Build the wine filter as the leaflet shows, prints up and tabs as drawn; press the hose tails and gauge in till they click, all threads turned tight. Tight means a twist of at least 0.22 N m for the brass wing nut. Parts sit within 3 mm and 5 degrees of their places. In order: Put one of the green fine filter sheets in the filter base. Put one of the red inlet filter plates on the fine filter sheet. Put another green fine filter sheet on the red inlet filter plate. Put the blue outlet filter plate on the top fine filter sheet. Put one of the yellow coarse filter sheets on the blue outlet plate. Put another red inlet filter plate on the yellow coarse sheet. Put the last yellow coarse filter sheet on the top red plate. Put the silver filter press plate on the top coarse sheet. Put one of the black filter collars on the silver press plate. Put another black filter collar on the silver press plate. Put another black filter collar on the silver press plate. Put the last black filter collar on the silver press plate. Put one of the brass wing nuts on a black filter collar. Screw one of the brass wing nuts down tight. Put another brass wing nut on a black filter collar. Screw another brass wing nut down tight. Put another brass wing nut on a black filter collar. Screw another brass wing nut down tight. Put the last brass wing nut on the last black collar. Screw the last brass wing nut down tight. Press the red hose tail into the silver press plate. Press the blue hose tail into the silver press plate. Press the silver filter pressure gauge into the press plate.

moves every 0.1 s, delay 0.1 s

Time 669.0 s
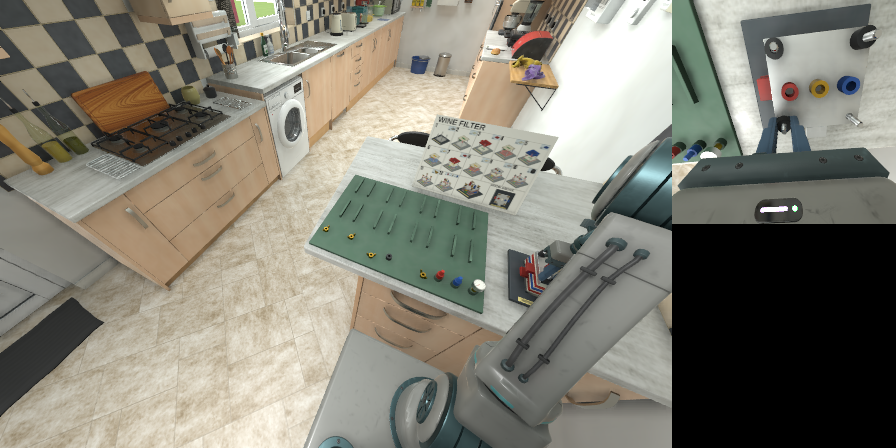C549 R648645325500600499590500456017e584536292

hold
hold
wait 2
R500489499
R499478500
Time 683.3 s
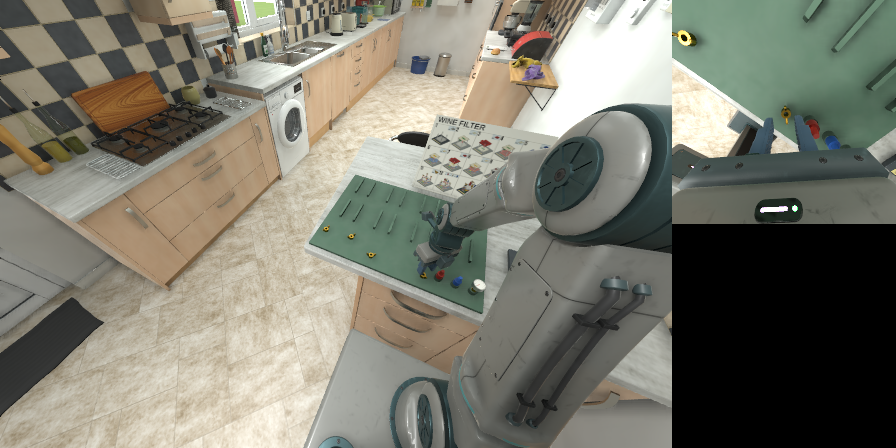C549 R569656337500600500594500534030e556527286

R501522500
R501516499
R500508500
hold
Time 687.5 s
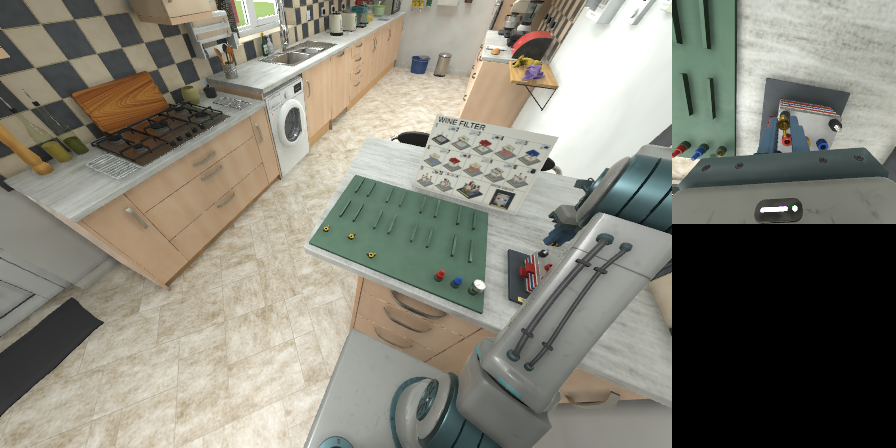C549 R658634348500600500598500482016e592545299

R500503495500501499500
R500504495
R500504496
R500504497
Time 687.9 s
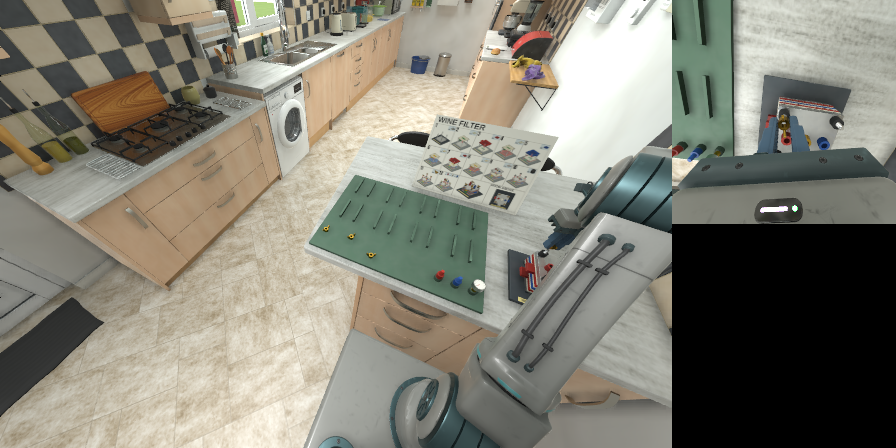C549 R658636346501600500598500481016e592545298

R500505498
R499506499
R499506500
R500506500
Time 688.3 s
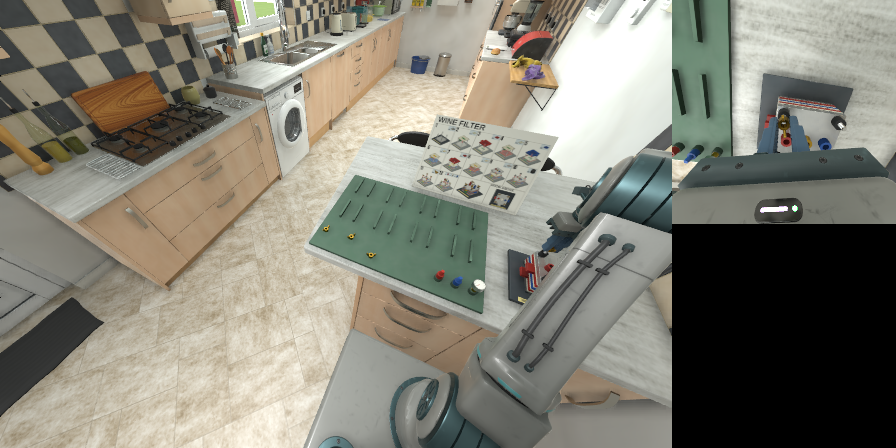C549 R658638346501600500598499481016e592545299

R500506500
R500506500e499503505
R500504500
hold
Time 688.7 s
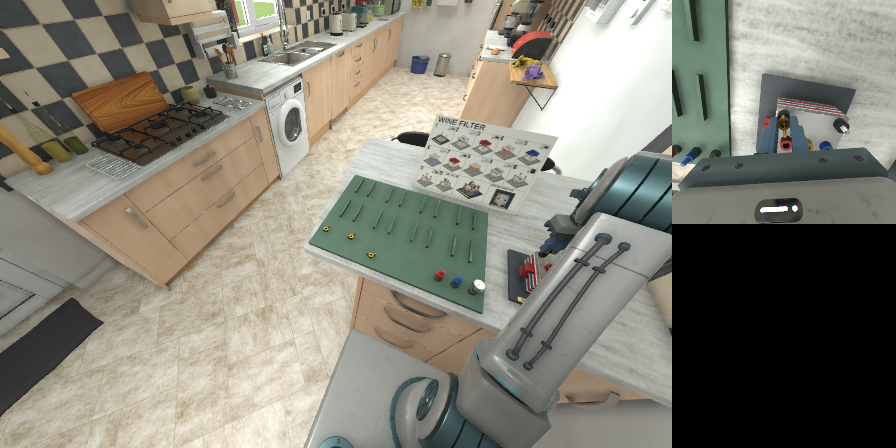C549 R658640346500600500598500481016e592546300

hold
R499501500500519500500
R499501500500539500500
R499501500500550500500
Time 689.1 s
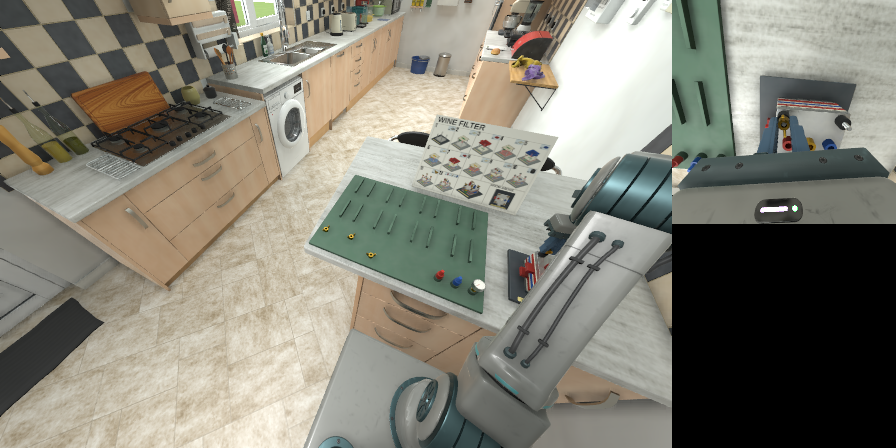C549 R658640346500600500591500458016e591546301

R500501500500551500500
R500501500500551500500
R500501500500547500519
R500500500500531500500
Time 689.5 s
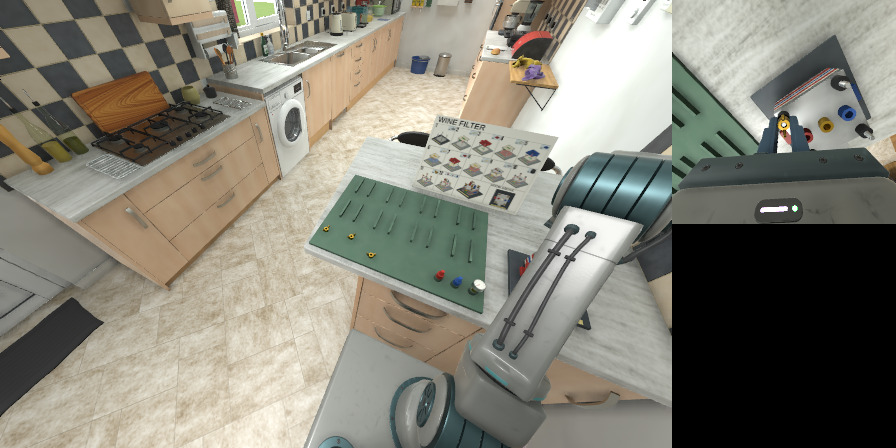C549 R658640346500600500543500410031e588548305

R500500500
hold
R500500500500500500500
hold
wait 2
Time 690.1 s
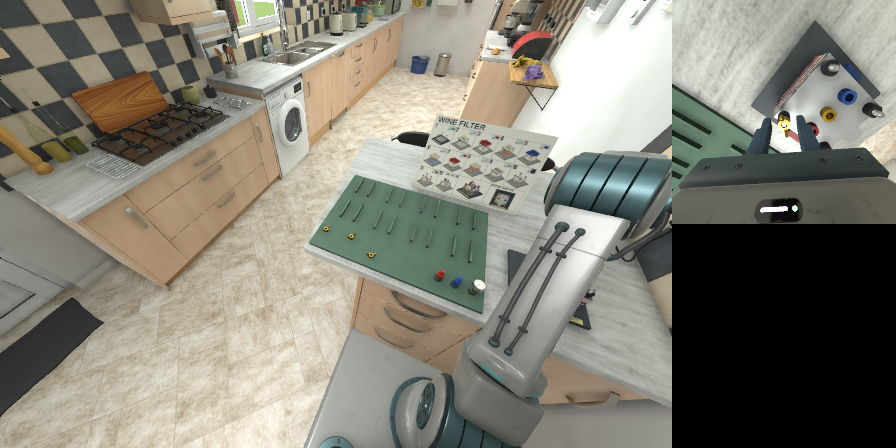C549 R658640346500600500533500406035e587548306

R502497498
R503494496
R509494498500497500500
R514497502500494500500
R517501500500492500500
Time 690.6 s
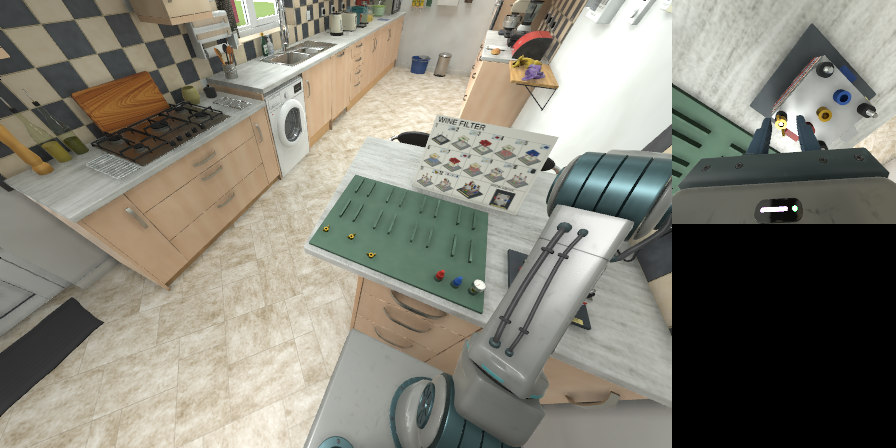C549 R661638345500600500535500406035e590549306

R516501495500492500500
R512500488500492500500
R508500486500492500500
R502500484500492500500
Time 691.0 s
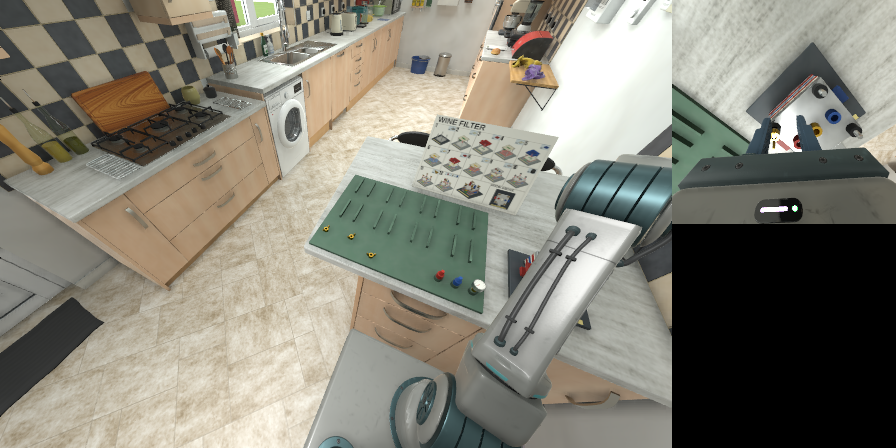C549 R666639343500600500546500411035e593550304

R496500485500492500500
R490499487500492500500
R487500489500492500500
R485500492499492500500
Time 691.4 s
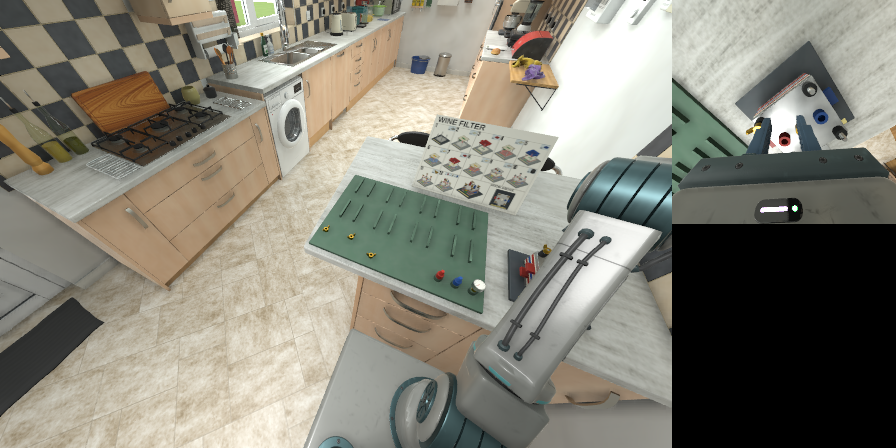C549 R664639338500600501555500417035e591546300

R484500496499492500500
R486500504500491500500
R487500511500491500500
R490500515500492500500
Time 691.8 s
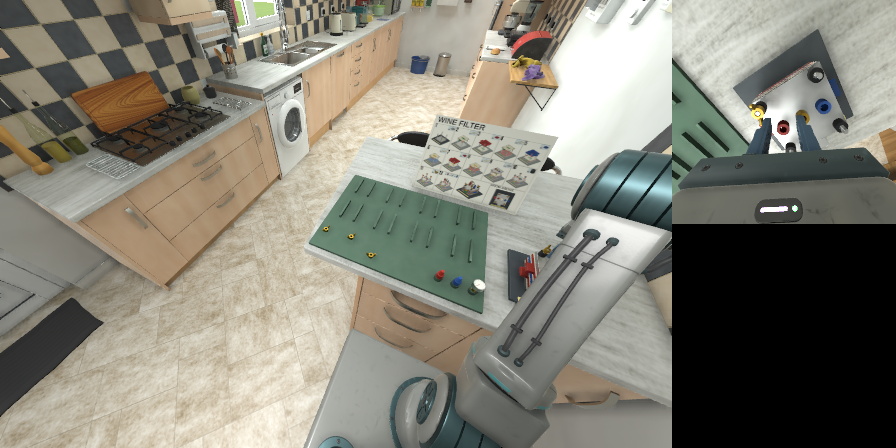C549 R659639337500600500565500424034e588543299

R494500518500492500500
R502500518500492501500
R509500516500492501500
R513500515500492500500
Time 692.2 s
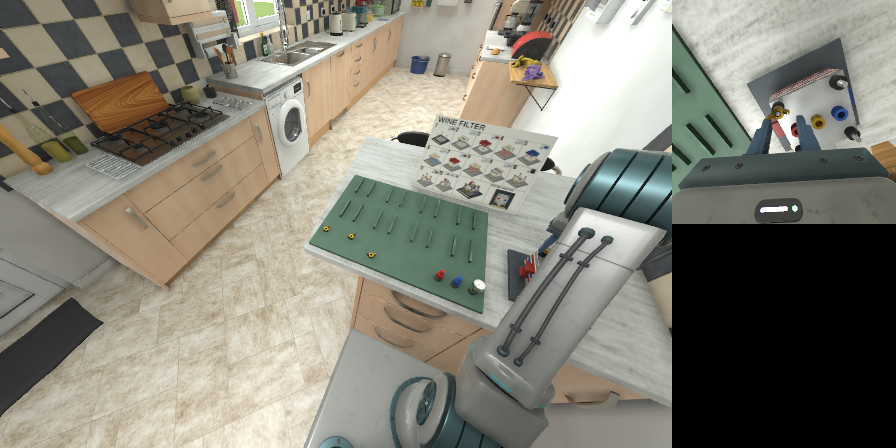C549 R658639344500600500573500431034e590546302

R514500514500492500500
R516501509500492500500
R517501502501492500500
R517500495501492500500
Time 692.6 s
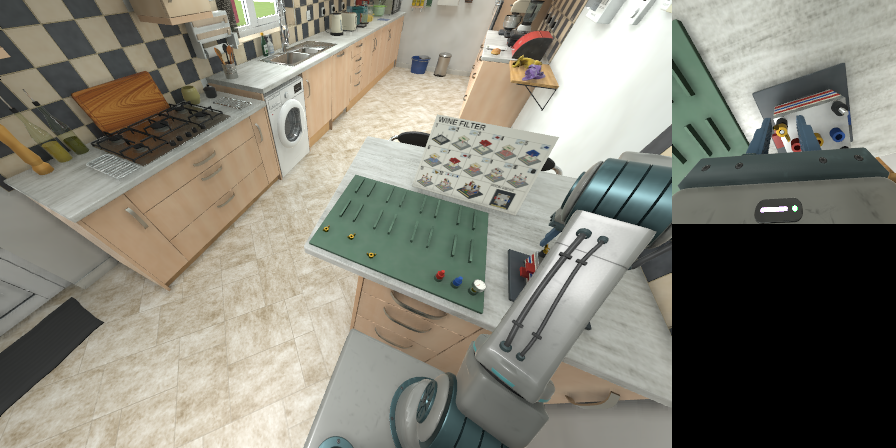C549 R663639348500600500580500440035e595551303

R515500490500492500500
R510500487500492499500e504500497
R504500484500492499500
R498500484500492500500
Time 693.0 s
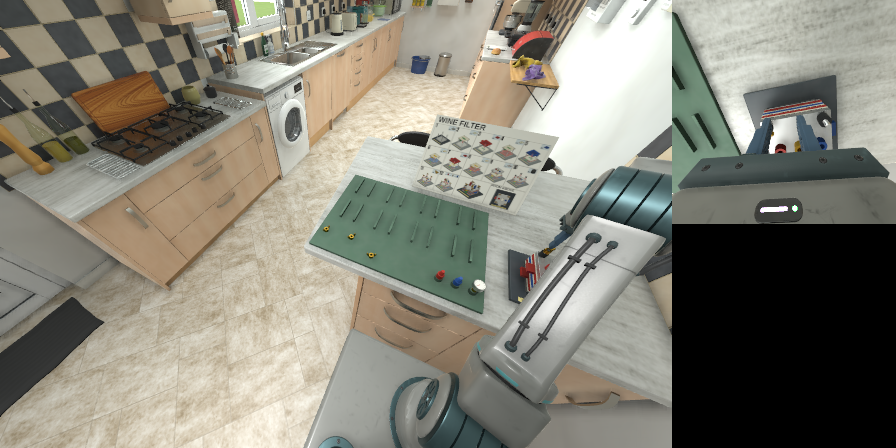C549 R668639345500600500586500449035e597551302

R494500484500492500500
R491500485500492500500
R487499489500492500500
R485499497499492500500
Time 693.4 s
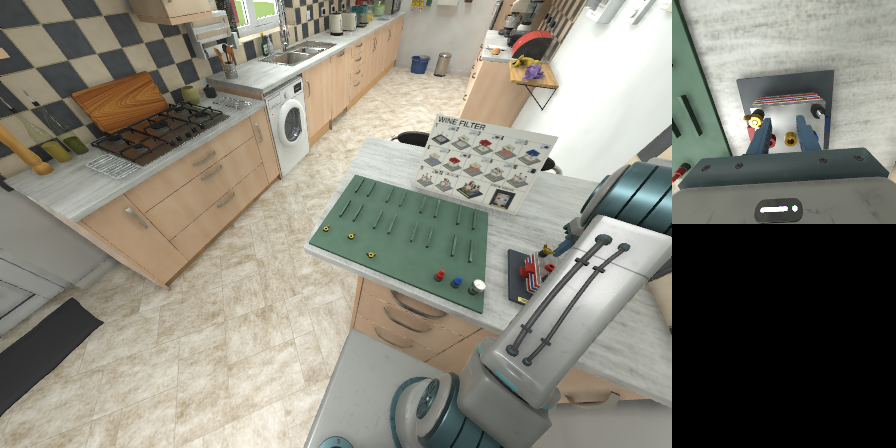C549 R666639339500600501591500459034e595546298

R484500503499492500500
R484500509500491500500
R487500513500491501500
R493500517500491501500
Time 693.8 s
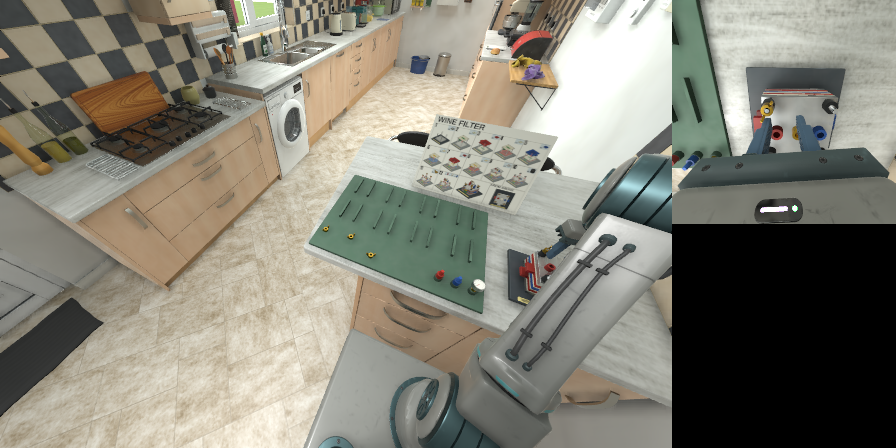C549 R660639340501600500595499470034e592544298

R500500519500492500500
R503501520500492500500
R505501520500492500500
R509501516500492500500
